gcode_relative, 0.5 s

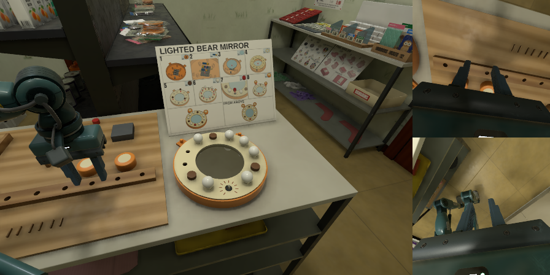R 316 -316 157, 0 0 -100, -6 -100 0, 30. L 313 360 99, -1 -1 -100, -51 86 -1, 44. Base. Head 17 39. Camera 111 25 449, 74 23 -63, 30 -96 0

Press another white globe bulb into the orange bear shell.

T2 G91 G1 X-49.6 Y128.6 Z1.7 A0.0 B-0.6 C0.0 S43.8
